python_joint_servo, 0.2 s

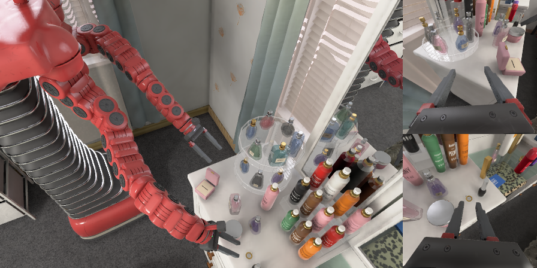R joints 49 19 21 11 -126 23 -43, 399 -828 825, 58 -46 -68, -62 -78 0, 28. L joints -11 31 -31 -9 88 2 103, 521 -467 826, 38 -76 -52, -88 -47 5, 70. Torso joints 581. Camera 194 -988 1726, 29 55 -78, 88 -47 -1
right.servo_j([0.849, 0.332, 0.372, 0.186, -2.201, 0.406, -0.748])
right.gripper.move(0.028)
left.servo_j([-0.189, 0.550, -0.540, -0.149, 1.541, 0.034, 1.803])
left.gripper.move(0.070)
torso.move(0.581)

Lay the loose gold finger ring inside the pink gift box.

right.servo_j([0.802, 0.346, 0.377, 0.167, -2.263, 0.398, -0.722])
left.servo_j([-0.190, 0.550, -0.539, -0.149, 1.540, 0.034, 1.802])
